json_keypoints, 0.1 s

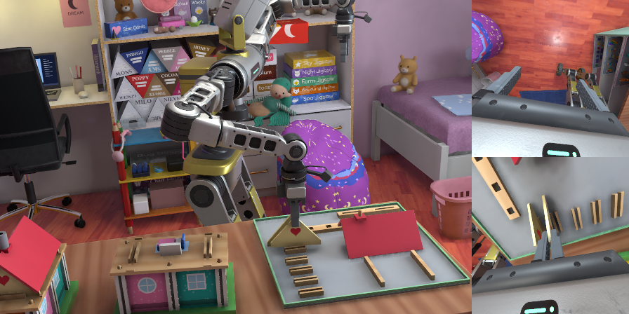R 298 -430 890, 0 0 -100, 26 -97 0, 5. L 363 420 1151, 0 0 -100, 0 -100 0, 110. Base. Camera 518 -1765 1608, -25 90 -36, 97 24 -6
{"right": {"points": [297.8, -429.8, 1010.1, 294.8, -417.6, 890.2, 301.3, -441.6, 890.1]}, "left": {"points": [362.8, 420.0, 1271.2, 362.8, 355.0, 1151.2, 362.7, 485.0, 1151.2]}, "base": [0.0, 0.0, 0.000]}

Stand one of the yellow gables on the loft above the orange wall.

{"right": {"points": [291.1, -435.5, 1038.1, 289.0, -425.3, 918.1, 293.7, -445.1, 918.1]}, "left": {"points": [362.5, 420.2, 1271.2, 362.5, 355.2, 1151.2, 362.5, 485.2, 1151.2]}}
